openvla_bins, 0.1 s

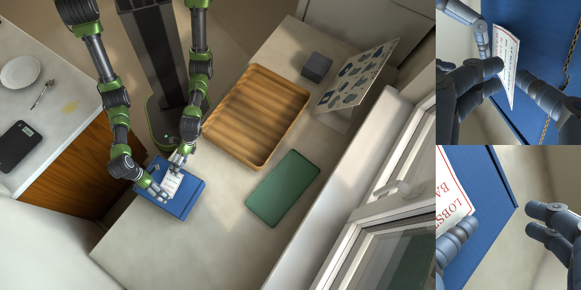R -215 214 1196, 70 66 27, 23 15 -96, 46, tips 0 -39 147, 12 24 146, -12 24 146. L -181 110 1251, -41 88 24, 30 -12 95, 10, tips 0 14 146, 12 -13 146, -12 -13 147. Base. Camera 2120, -3 -37 -93

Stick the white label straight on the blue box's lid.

129 128 127 128 128 128 68 128 129 128 128 128 128 128 128 128 126 131 127 128 128 128 21 128 128 128 128 128 128 128 128 128 128 128 128
